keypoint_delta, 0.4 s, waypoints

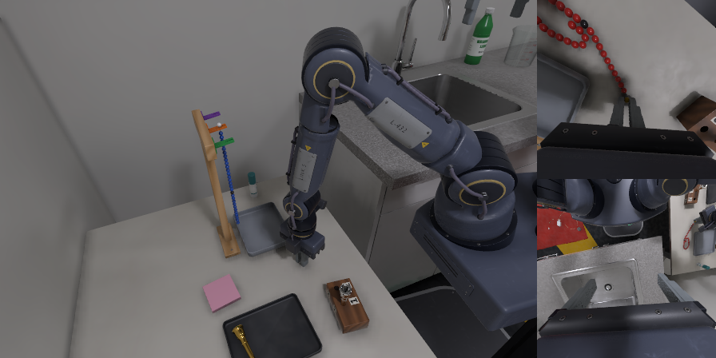R 474 179 734, 0 100 0, -97 0 -24, 110. L 44 705 500, 0 100 0, 71 -1 -70, 8. Camera 717, -4 64 77, 100 7 0

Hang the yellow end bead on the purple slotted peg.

R500500500500500500500500500 L501357526478499496486498492
